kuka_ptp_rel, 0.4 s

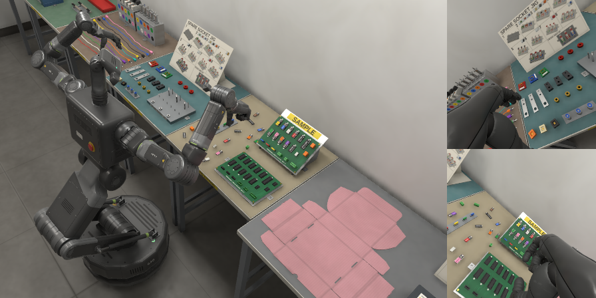R joints 31 106 16 97 106 -91 11, 360 -483 317, 0 0 -100, 100 0 0, 16, tips 17 25 106, 17 69 108, 6 43 74, -10 40 66, -22 39 59. L joints 116 92 -66 116 93 -95 24, 359 431 238, 0 0 -100, -100 0 0, 96, tips 15 12 123, 21 -106 124, 4 -106 125, -13 -107 122, -28 -104 102. Torso joints 215. Base. Camera -560 -1250 1346, 53 47 -70, 70 -71 5

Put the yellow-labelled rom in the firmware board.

R: PTP_REL {A1 4.00, A2 -9.37, A3 -8.39, A4 6.18, A5 -0.61, A6 1.68, A7 -8.77}
R: GRIP(16.0)
